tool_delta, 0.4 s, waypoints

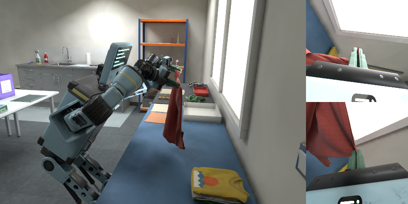R 125 227 1134, 89 41 22, 45 -87 -20, 3. L 166 190 1400, 81 23 -54, 10 -96 -26, 4. Base. Camera 662, 0 27 96, 100 -2 0

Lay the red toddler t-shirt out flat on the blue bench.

R506521497494492489503 L507496505511511478502 B500500500
